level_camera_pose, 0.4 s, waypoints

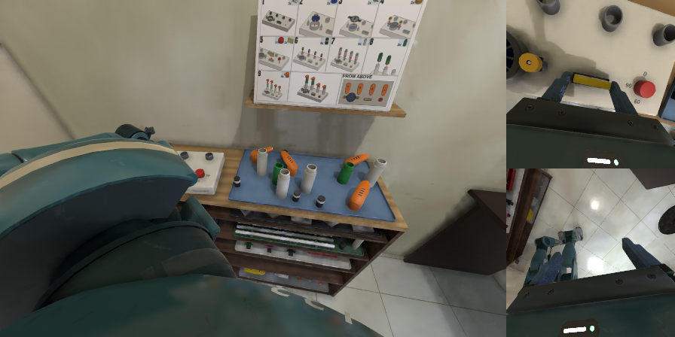R 427 271 -194, 0 100 0, 65 0 -76, 110. L -322 448 501, 3 92 40, 100 -1 -6, 73. Base. Head 49 41. Camera 529, 0 66 75, 100 0 0
R607568202500600500565500424110 L419612375503592540600499494073 B500500500 E500500

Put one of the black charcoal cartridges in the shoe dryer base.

L421605373502592539600500494073 E499500
